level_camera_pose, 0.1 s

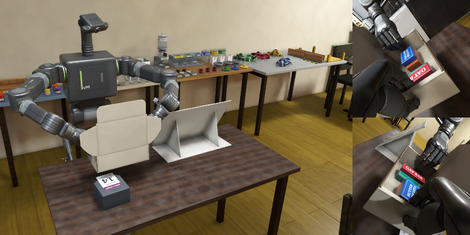R -351 704 1220, 18 98 10, 86 -21 47, 5, tips 15 36 124, 21 56 126, 5 57 125, -12 58 122, -28 60 109. L -146 702 1338, -18 98 -10, 84 21 50, 5, tips 15 -36 124, 20 -55 125, 4 -56 126, -13 -58 121, -27 -60 109. Base. Camera 885, 1 40 92, 100 -3 0
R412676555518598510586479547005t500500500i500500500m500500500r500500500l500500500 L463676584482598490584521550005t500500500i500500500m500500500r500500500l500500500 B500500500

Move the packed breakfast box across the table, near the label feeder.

R412676555518598510586479547000t501514495i500491496m499496498r500498499l500498499 L463675584482598490584521550000t501484495i500508497m500506498r500503499l500502499 B474454501
